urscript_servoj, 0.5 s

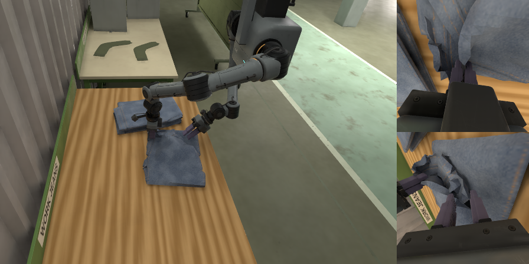R joints -5 -5 -73 90 72 -39 -96, 332 100 863, 72 7 -69, -69 -4 -72, 30. L joints 80 16 -115 73 -56 1 -39, 514 91 861, -1 -9 -100, 14 99 -9, 7. Torso joints 518. Base. Camera 592 1172 1810, -22 -74 -64, -97 19 12
servoj([-0.0796, -0.0871, -1.2738, 1.5767, 1.2641, -0.6863, -1.6805]) # right
rq_move(174) # right
servoj([1.3928, 0.2801, -2.0157, 1.2797, -0.9752, 0.0261, -0.6795]) # left
rq_move(236) # left
set_torso([0.518])
set_base([0.000, 0.000, 0.0000])

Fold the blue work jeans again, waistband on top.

servoj([-0.0747, -0.0416, -1.1754, 1.7995, 1.2522, -0.9844, -1.8589]) # right
rq_move(117) # right
rq_move(238) # left
set_base([0.000, 0.000, -0.0001])
